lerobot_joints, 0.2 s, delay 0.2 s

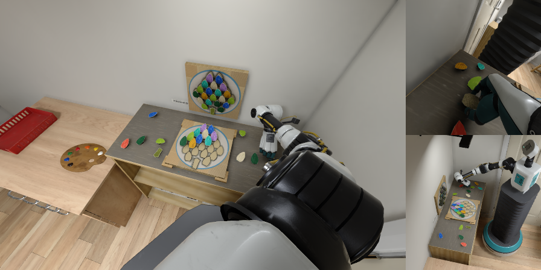R joints 2 52 57 65 -109 -148, 156 -592 27, -16 -11 -98, -57 82 0, 18, tips 15 23 124, 15 69 125, 6 43 70, -10 40 63, -21 39 57. Torso joints 451. Base. Head -40 52. Camera 48 -55 746, 47 -39 -79, -64 -77 0
{"j1.pos": 1.9, "j2.pos": 51.7, "j3.pos": 56.8, "j4.pos": 64.7, "j5.pos": -108.9, "j6.pos": -147.6, "grip.pos": 19, "thumb_x.pos": 15.3, "thumb_y.pos": 23.1, "thumb_z.pos": 124.2, "index_x.pos": 15.2, "index_y.pos": 69.3, "index_z.pos": 125.2, "middle_x.pos": 6.4, "middle_y.pos": 43.4, "middle_z.pos": 70.4, "ring_x.pos": -10.0, "ring_y.pos": 39.8, "ring_z.pos": 62.8, "little_x.pos": -21.5, "little_y.pos": 39.2, "little_z.pos": 56.7, "t1.pos": 450.8, "forward.pos": 0.0, "left.pos": 0.0, "turn_left.pos": 0.0, "pan.pos": -40.1, "tilt.pos": 51.9}

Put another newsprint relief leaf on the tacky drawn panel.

{"j1.pos": -3.2, "j2.pos": 59.0, "j3.pos": 73.2, "j4.pos": 85.5, "j5.pos": -107.6, "j6.pos": -120.6, "grip.pos": 3, "thumb_x.pos": 15.5, "thumb_y.pos": 26.8, "thumb_z.pos": 123.6, "index_x.pos": 15.4, "index_y.pos": 65.8, "index_z.pos": 124.6, "middle_x.pos": 6.3, "middle_y.pos": 43.4, "middle_z.pos": 69.2, "ring_x.pos": -10.0, "ring_y.pos": 40.8, "ring_z.pos": 61.1, "little_x.pos": -21.5, "little_y.pos": 40.2, "little_z.pos": 54.9, "t1.pos": 450.9, "forward.pos": 0.1, "left.pos": 0.0, "turn_left.pos": 0.0, "pan.pos": -40.0, "tilt.pos": 51.9}
